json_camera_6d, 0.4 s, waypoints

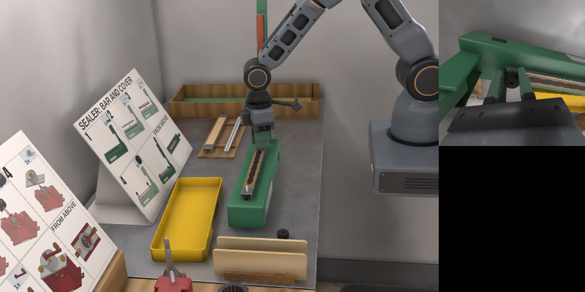R 111 -13 1457, 8 90 42, 21 39 -90, 25. Base. Camera 1559, -8 -90 -42
{"arm": {"position": [0.111, -0.013, 1.457], "rotation": [0.975, -0.159, 0.155, 0.206, 0.395, -0.895], "gripper": 0.025}, "base": [0.000, 0.000, 0.000]}

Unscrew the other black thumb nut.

{"arm": {"position": [0.112, -0.013, 1.457], "rotation": [0.947, -0.201, 0.249, 0.309, 0.376, -0.873], "gripper": 0.000}, "base": [0.000, 0.000, 0.000]}
